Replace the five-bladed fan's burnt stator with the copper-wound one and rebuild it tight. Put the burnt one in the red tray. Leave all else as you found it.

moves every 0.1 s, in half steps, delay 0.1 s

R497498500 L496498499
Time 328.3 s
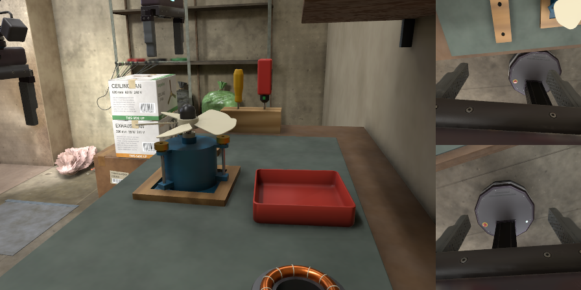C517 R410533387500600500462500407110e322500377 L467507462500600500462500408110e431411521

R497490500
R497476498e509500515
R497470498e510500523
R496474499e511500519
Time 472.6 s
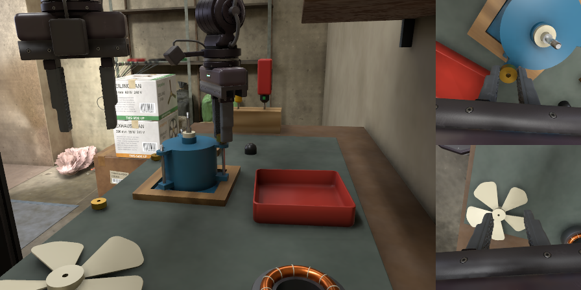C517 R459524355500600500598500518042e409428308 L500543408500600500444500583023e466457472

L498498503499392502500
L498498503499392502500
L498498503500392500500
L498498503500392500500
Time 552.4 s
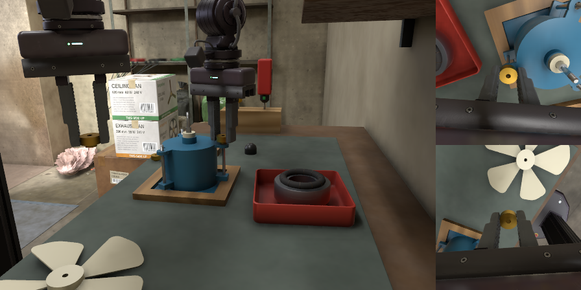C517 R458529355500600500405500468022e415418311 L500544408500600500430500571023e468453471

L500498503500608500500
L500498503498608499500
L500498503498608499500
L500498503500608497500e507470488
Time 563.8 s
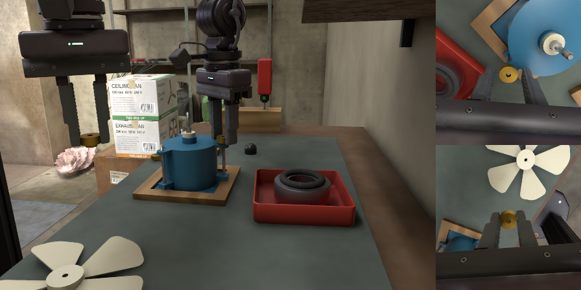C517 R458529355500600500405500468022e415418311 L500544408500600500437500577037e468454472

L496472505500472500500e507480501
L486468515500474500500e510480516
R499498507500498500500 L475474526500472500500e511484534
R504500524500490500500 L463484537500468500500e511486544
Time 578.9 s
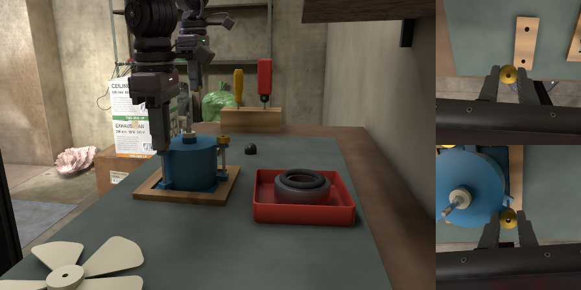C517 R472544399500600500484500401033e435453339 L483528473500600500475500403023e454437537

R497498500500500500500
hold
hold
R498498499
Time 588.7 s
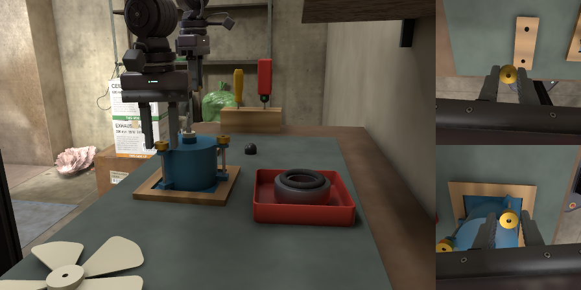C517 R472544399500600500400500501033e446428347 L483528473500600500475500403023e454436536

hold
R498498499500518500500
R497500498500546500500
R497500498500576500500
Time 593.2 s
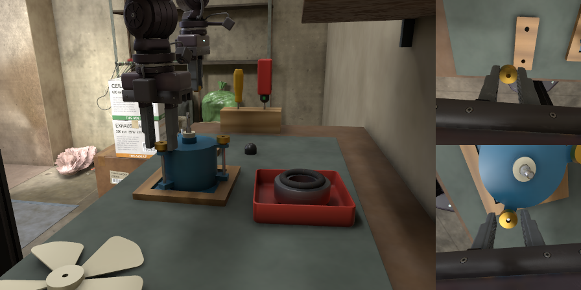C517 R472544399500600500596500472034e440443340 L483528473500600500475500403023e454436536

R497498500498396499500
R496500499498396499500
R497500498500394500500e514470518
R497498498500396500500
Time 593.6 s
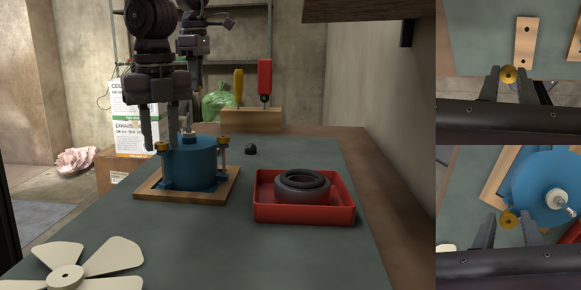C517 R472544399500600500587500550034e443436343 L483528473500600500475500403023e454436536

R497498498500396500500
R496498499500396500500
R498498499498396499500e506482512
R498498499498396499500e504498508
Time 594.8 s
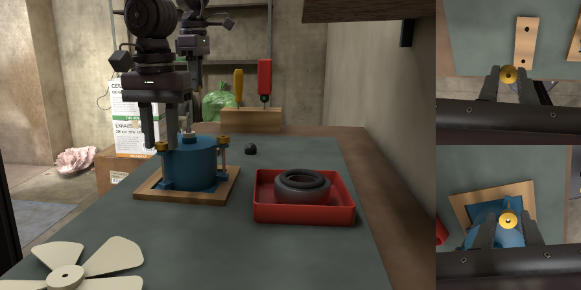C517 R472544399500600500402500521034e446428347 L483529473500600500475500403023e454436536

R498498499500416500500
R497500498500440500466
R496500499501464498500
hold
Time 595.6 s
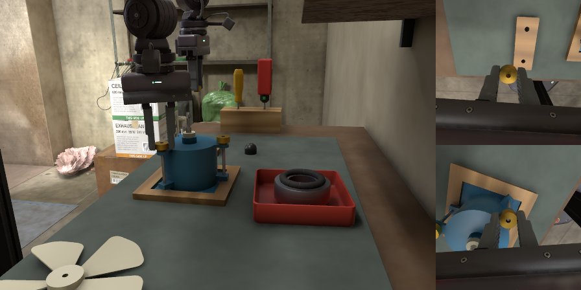C517 R472544399500600500400500494022e445429346 L483529473500600500475500403023e454436536

R497498498500602500500
R497498498502604501500
R497498498503604500500
R497498498501604498500
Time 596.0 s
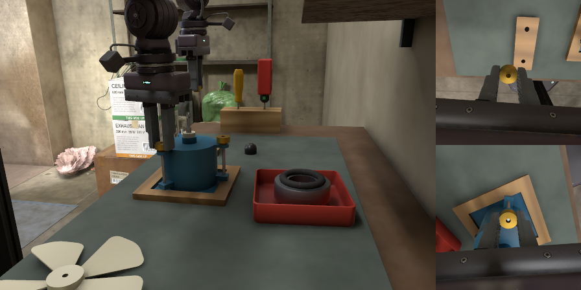C517 R472544399500600500426500567022e443437342 L483528473500600500475500403023e454436537

R497498498500604500500
R497498498500604500500
R497498498500606500500
R497498498503606500500
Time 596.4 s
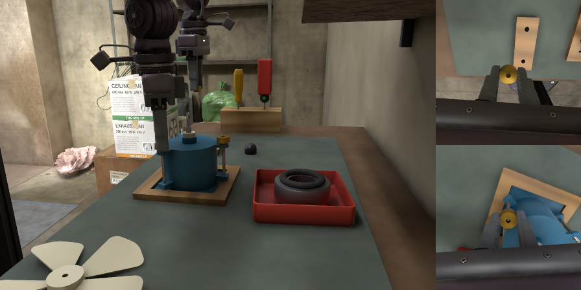C517 R472544399500600499497501600022e440444340 L483528473500600500475500403023e454436537

R497498498503604500500e491522498
R497498498500604500500
R497498498500604500500
R497498498501604498500e491520498
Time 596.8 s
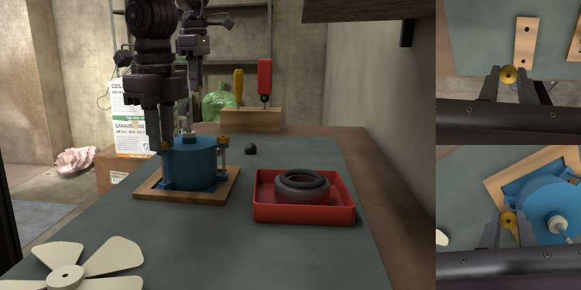C517 R472544399500600499562500578022e438448340 L483528473500600500475500403023e454436536

R497498498501604498500e499504502
R497498498503604500500e502500501
R498498499503604500500e502498501
R498498499501604498500e500500500
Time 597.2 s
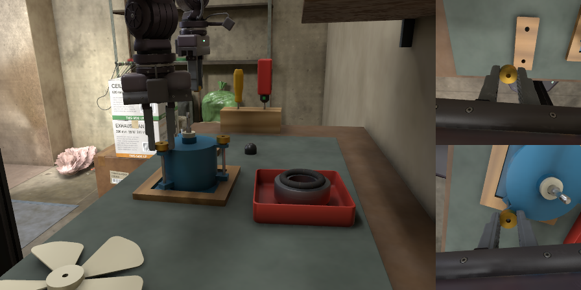C517 R472544399500600500600500500022e437450339 L483529473500600500475500403023e454436536

R498498499501604498500e503496502
R498498499501606498500
R498498499500606500500e500502503
R498498499500604500500
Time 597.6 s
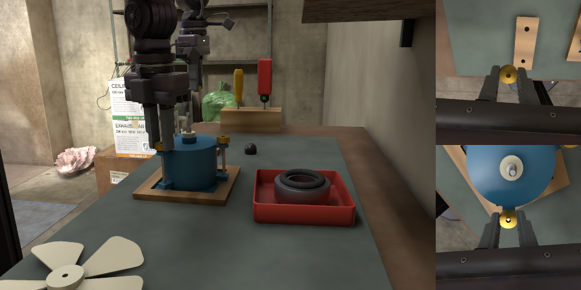C517 R472544399500600500570500429022e437450339 L483528473500600500475500403023e454436536

R498498499501586498500e498502499
R498498499501564498500e504490501
R497498498500536500500
hold
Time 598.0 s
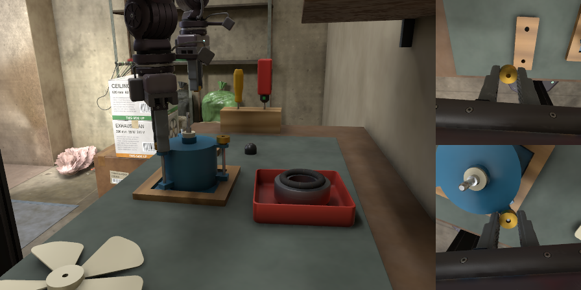C517 R472544399500600500529500404024e437450339 L483528473500600500475500403023e454436536

hold
R497498498500514500500
R497498498500526500500
R498498499500530500500
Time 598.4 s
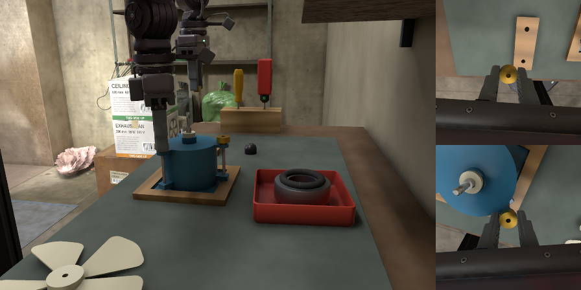C517 R472544399500600500522500402023e437450339 L483529473500600500475500403023e454436536

R498498499500528500500
R497498498501516498500
hold
hold
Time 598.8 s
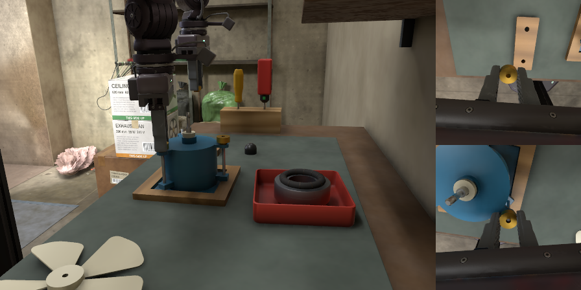C517 R472544399500600500506500400022e436452339 L483529473500600500475500403023e454436536

R497498498500496500515
R497498498500494500500
R497498498500494500500
hold
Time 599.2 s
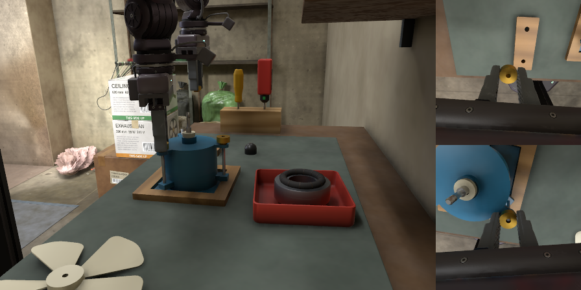C517 R472544399500600500508500400025e436452339 L483528473500600500475500403023e454436536

hold
hold
hold
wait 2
R497478498500496500513e513474503 L496500476
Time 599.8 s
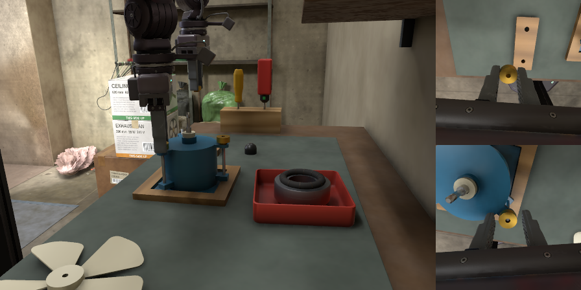C517 R472544399500600500509500400037e436451339 L483528473500600500475500403023e454436536

R496462492500492500500e513454493 L494502452e534504463
R489468469500490500500e497464475 L490504431e544502443
R480486441500488500500e477480454 L490506416e547506430
R473506418500484500500e462488442 L489508407e546512425
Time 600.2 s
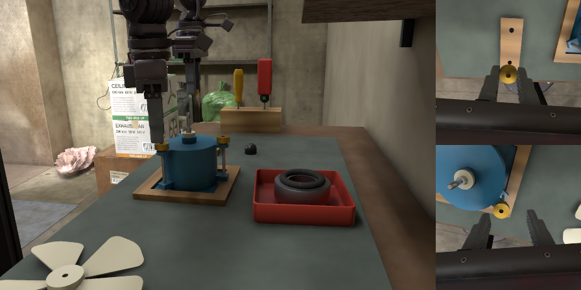C517 R471538395500600500516500401050e437445336 L482530462500600500475500403023e460436529

R470520403500480500500 L486508408e544502418
R470526403500480500500 L488506412e538500416
R470530405500480500500 L491506414e530508417
R470534405500480500500e439504452 L489508423e520514422
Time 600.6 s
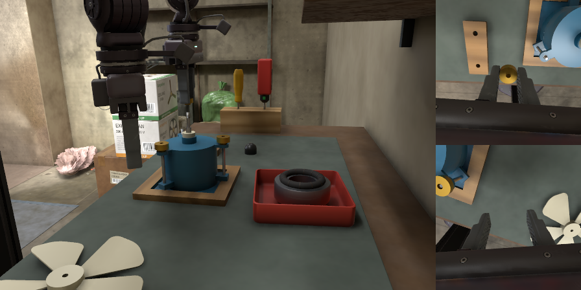C517 R465543374500600500530500405050e426442322 L480532441500600500475500403023e469437512

R470536405500480500500 L489506436e515510433
R470538405498480499500 L493504451e509508453
R470538408498480499500 L495502468
R474534416500482500500 L497500488
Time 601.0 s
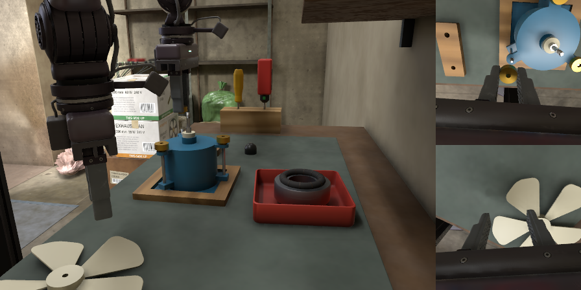C517 R457553350500600500546500411050e409442310 L478533427500600500475500403023e472440496

R477530426500484500500 L498498499
R482524445498486499500
R489514466498490499500
R494506485
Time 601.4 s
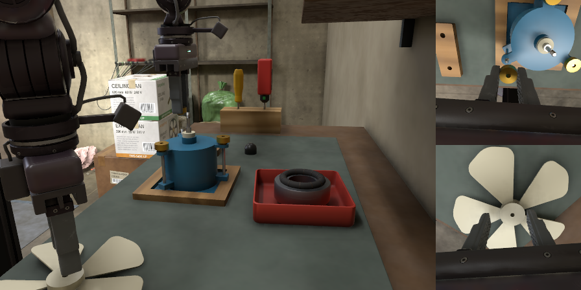C517 R453559337500600500555500417050e403442307 L478533427500600500475500403023e473440496

hold
R497498500
hold
hold
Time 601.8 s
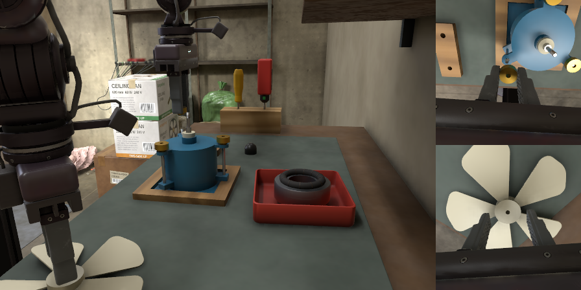C517 R453559336501600500555500417050e402442307 L478533427500600500475500403023e473440496

hold
R499498504 L498500503
R502498507 L498500506
hold
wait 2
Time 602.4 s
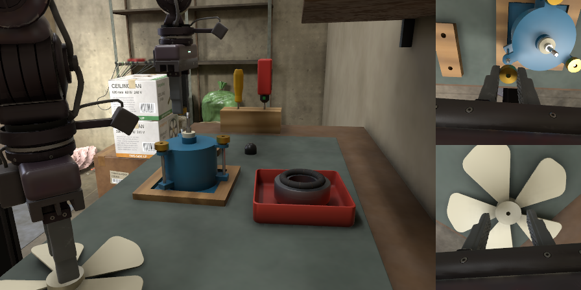C517 R454559336501600500555500417050e403442307 L478534427500600500475500403023e472440496

R496508502 L498514503
R496518502 L498528503500498500500
R499518502 L499532502
R500512503500500500460 L500526503
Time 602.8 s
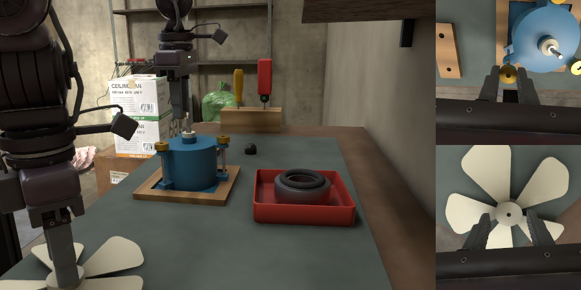C517 R453562336500600500555500417050e404443308 L478538427500600500476500403023e472443495

R498506503500500500460 L499520504
R497502500500500500460 L498514503
R497500500500500500460 L498510503
R497500500500500500490 L499510502
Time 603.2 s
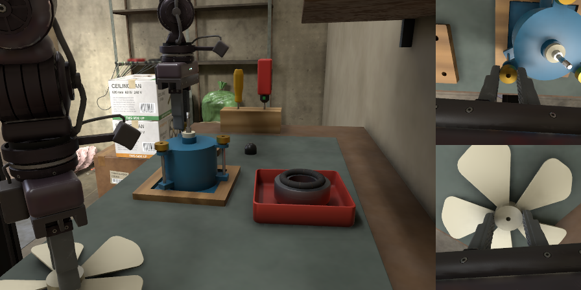C517 R454563336500600500555500417039e404444309 L478542427500600500476500403023e472445495

R497500500499500502490 L499506502
R497500500499500502490
hold
hold
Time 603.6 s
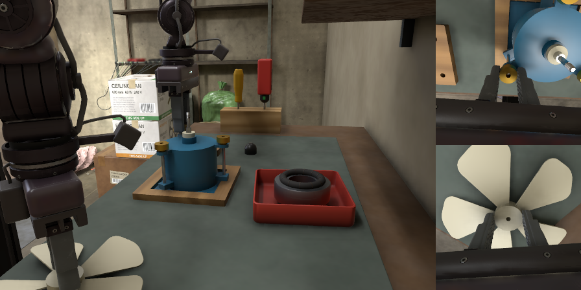C517 R454563336500600500556500417038e404444309 L478543427500600500476500403023e471445495

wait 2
R498482503e504488498 L499502502500522500500
R498462506e499480494 L499502502500550500500
R505440517e496474492 L499500502500578500500
R506424528 L499500502500598500500
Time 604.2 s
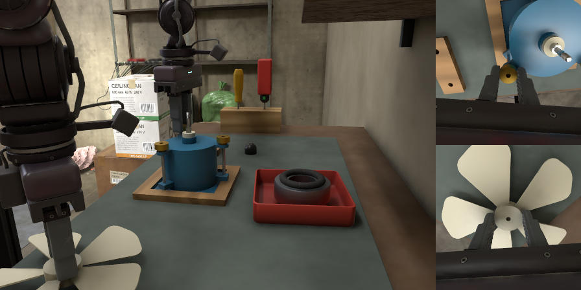C517 R453558337500600500555500417038e404442308 L478543427500600500452500412023e472444494

R509416537500500500500 L499500502500606500500e509470479
R509414543 L499500502500608500500
R510412546 L499500502500608500500
R510416546 L499500502500608500500e506470479
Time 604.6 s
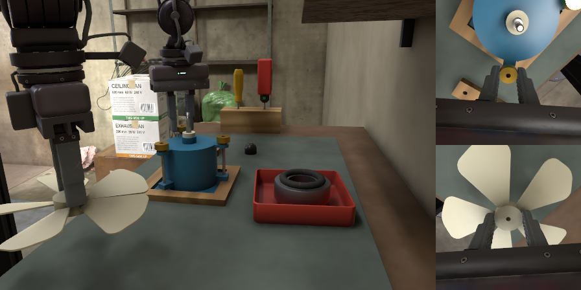C517 R456537346500600500555500417038e403434306 L478543427500600500401500485023e474436491

R509424543 L499500502499608502500
R508434539 L499500502499608502500
R507450531e522480507 L499500502500608500500e503470474
R504468521e519478508 L499500502500608500500e502480481
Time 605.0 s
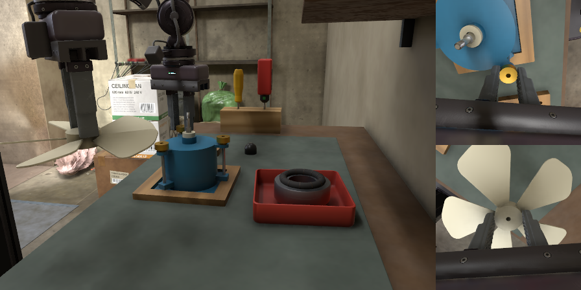C517 R458522354500600500555500417038e407430307 L478543427499600500422499563023e475429486

R500484510e512488504 L499500502500608500500e500492487
R499494504e506496502 L499500502498608499500e500500497
L499500502498608499500e500508500
L499500502500608500500e500504497
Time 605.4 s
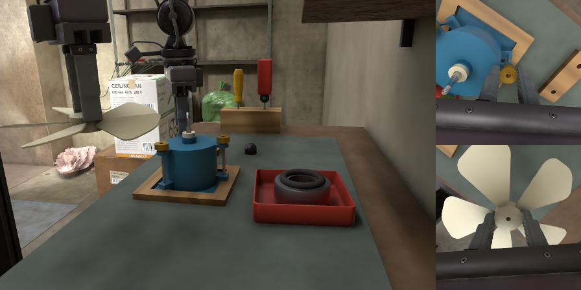C517 R459520355500600500555500417038e408428308 L478543427500600500484500599023e475428486

L499500502500608500500e499498494
L499500502500608500500e500504497
L499500502500608500500e499504502
L499500502499608502500e499498502
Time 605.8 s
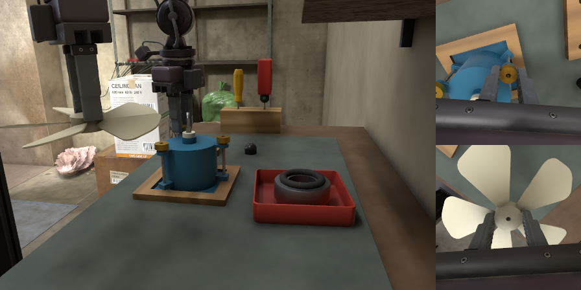C517 R459521355500600500555500417038e408428308 L478543427500600501562499578023e475428485

L499500502499608502500e499500502
L498498503500608500500e500498497
L498498503500608500500e500498497
L498498503499608502500e500504500
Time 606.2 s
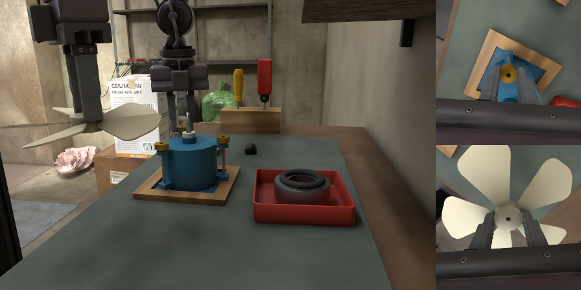C517 R459521355500600500555500417038e408428308 L478543427500600501600500497022e475427485

L498498503499608502500e500504500
L498498503500608500500
L498498503500610500500e500488484
L499498502500604500500
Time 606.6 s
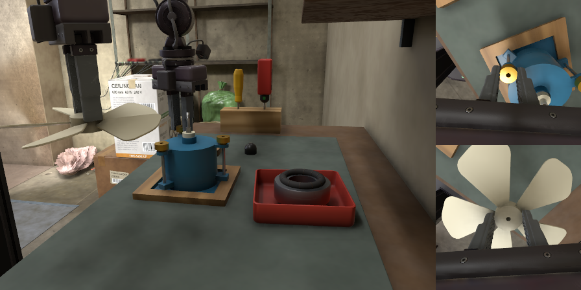C517 R459521355500600500555500417038e408428308 L478543427500600500564500424022e475426484

L499498502500584500500
L499498502500562500511
L499498502500536500500
L499498502500516500500
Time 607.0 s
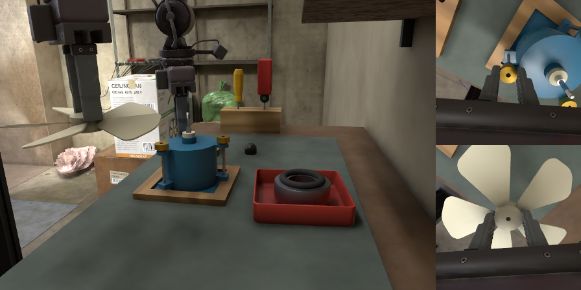C517 R459521355500600500555500417038e408428308 L478543427500600500521500402025e475422481

hold
L498498503500502500500
hold
hold
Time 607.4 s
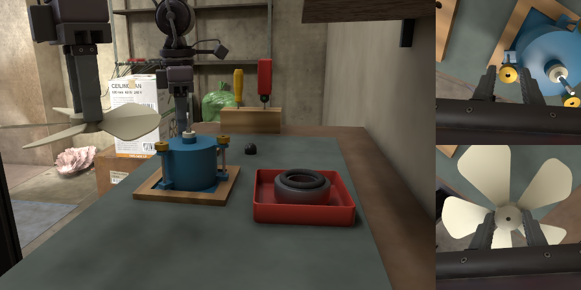C517 R459521355500600500555500417038e408428308 L478543427500600501518501402033e475422481

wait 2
L499500502500476500500
L499500502500450500500
L499500504500422500500
L499500504498402499500
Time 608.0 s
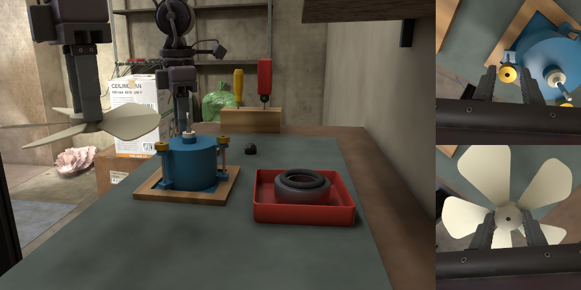C517 R459521355500600500555500417038e408428308 L478543427500600501536501407033e475423482

L498498503498394499500
L498498503500392500500
L498500503500392500500
L499500502500392500500
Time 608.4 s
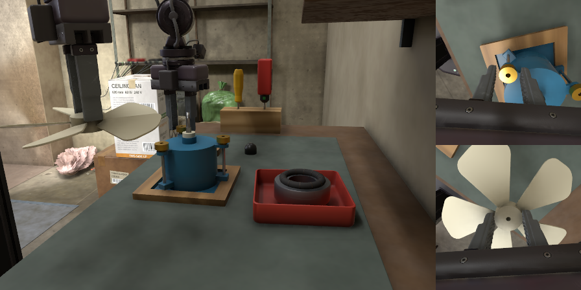C517 R459521355500600500555500417038e408428308 L478543427500600500592500460033e475431488

L499498502500390500500
L498498503500390500500
L498500503500392500500
L496500502501392498500e495522503
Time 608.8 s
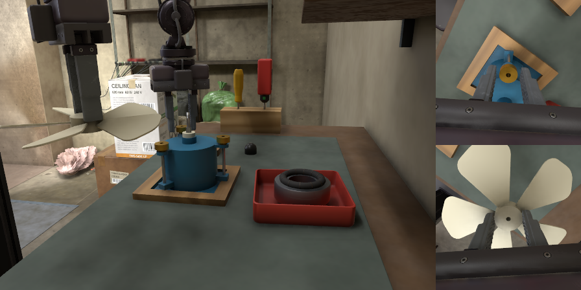C517 R459521355500600500555500417038e408428308 L478543427499600500586501551033e473440493

L498498503501392498500
L499498502500392500500
L499500502500392500500
L499500502500392500500
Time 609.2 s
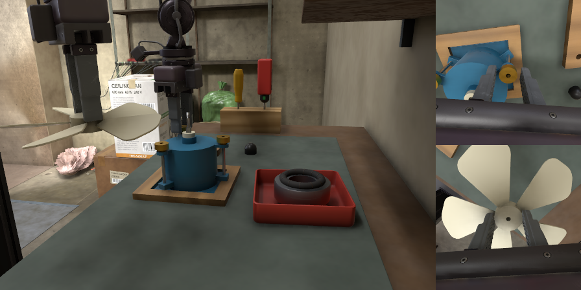C517 R459521355500600500555500417038e408428308 L478543427500600500521500598033e471445495

L498500503500390500500
L498498503500390500500e497508500
L499498502501392498500e501500496
L499498502501392498500e502496494
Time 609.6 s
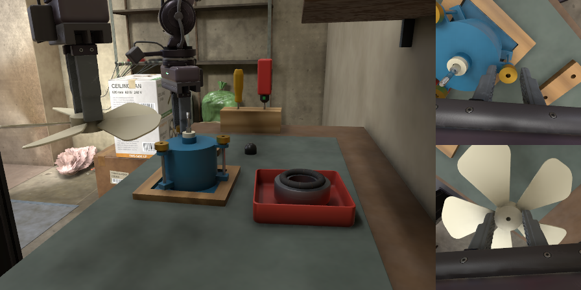C517 R459520355500600500555500417038e408428308 L478543427500600500441500581033e470449496

L496500502500392500500
L499498502500392500500e501498496
L498500503500392500500e501500496
L499498502500392500500e502496497
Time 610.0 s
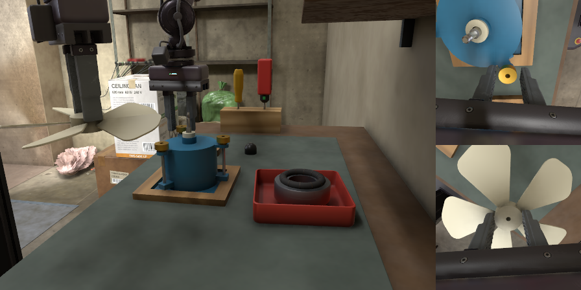C517 R459521355500600500555500417038e408428308 L479543427500600500401500510033e470449496

L498500503500392500500e500502497
L499498502500396500500e501498496
L498498503500414500500
L498498503500438500467e498504499
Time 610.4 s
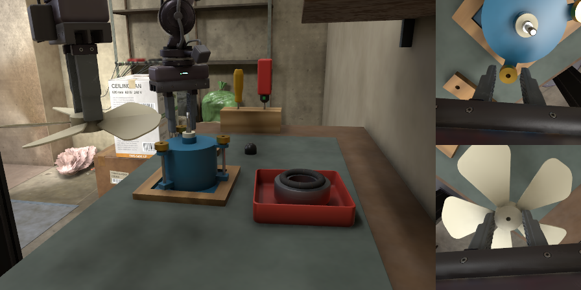C517 R459521355500600500555500417038e408428308 L478543427500600500423500436033e470449496

L498500503500464500500
hold
L499498502500516500500
L499498502500546500500
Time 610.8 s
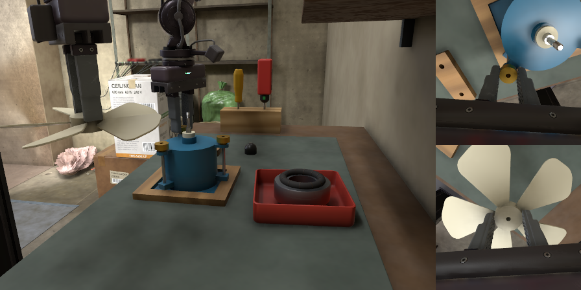C517 R459521355500600500555500417038e408428308 L478543427500600500440500420023e470449496

L499498502498576499500
L499498502500598500500e510474490
L499498502500608500500
L499498502500608500500
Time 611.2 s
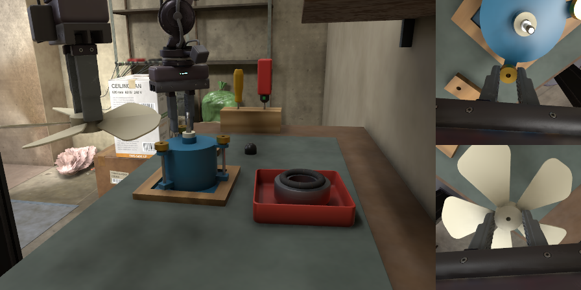C517 R459521355500600500555500417038e408428308 L478543427500600500407500462022e471446495

L499498502500608500500e509470482
L499498502499608502500
L499498502500610500500
L499498502500610500500
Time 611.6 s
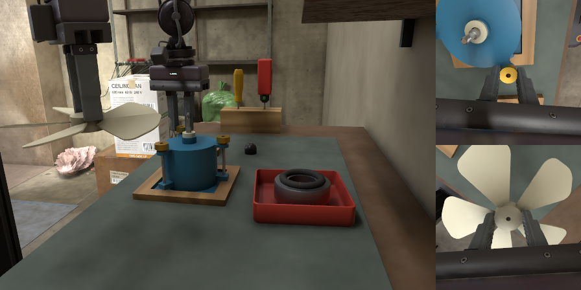C517 R459520355500600500555500417038e408428308 L478543427500600500415500553022e473438491

L499498502500608500500e506466482
L499498502500608500500
L499498502500608500500
L499498502499608502500e503466477
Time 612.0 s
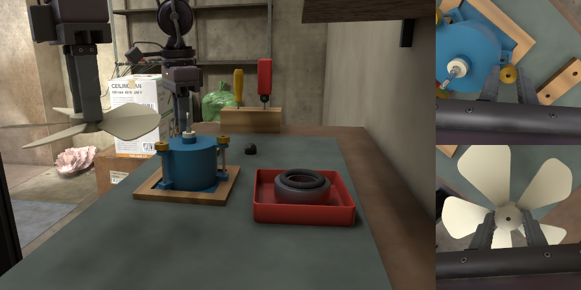C517 R459521355500600500555500417038e408428308 L478543427500600500483500598022e475431488

L499498502500608500500e502478481
L499498502500608500500e499494494
L499498502500610500500e500500497
L498498503500608500500e500500497
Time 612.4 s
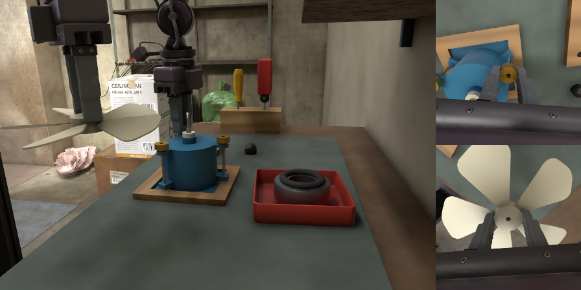C517 R459521355500600500555500417038e408428308 L478544427500600500553500585022e475428486

L499498502499608502500e500504500
L499498502500610500500e500502497
L499498502500610500500e500502497
L499498502499608502500e500500497
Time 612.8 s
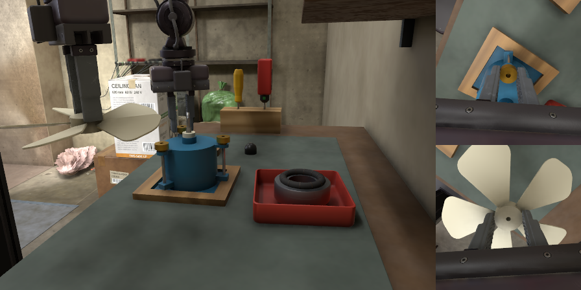C517 R459520355500600500555500417038e408428308 L478544427500600501600500507022e475428485

L499498502499608502500e500498497
L499498502500610500500
Re503502502 L499498502500610500500e501496496
L499498502499604502500
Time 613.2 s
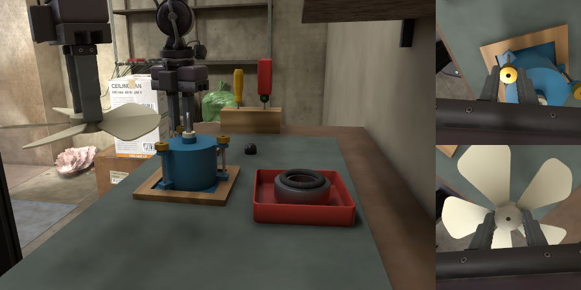C517 R459521355500600500555500417038e408428308 L478544427500600501572500430022e475427484

L499498502499584502500
L499498502500562500511
L499498502500536500500
L499498502500516500500
